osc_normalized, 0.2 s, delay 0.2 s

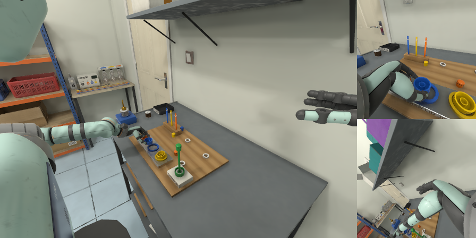R 424 -160 451, -16 99 -5, 99 15 -6, 81, tips 13 -10 103, 18 89 104, 3 90 105. L 428 418 77, 43 -57 -70, -79 -61 1, 22, tips 13 -15 105, 12 -62 105, 6 -37 54. Base. Camera 147 -207 548, 54 69 -48, 78 -63 -3

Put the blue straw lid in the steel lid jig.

[0.000, 0.000, 0.000, 0.000, 0.000, 0.000, -1.00, 0.000, 0.000, 0.000, 0.000, 0.000, 0.000, 0.000, 0.000, 0.000, 0.016, -0.020, -0.022, -0.005, -0.004, 0.000, 0.81, 0.000, 0.000, 0.000, 0.000, 0.000, 0.000, 0.000, 0.000, 0.000, 0.000, 0.000, 0.000]
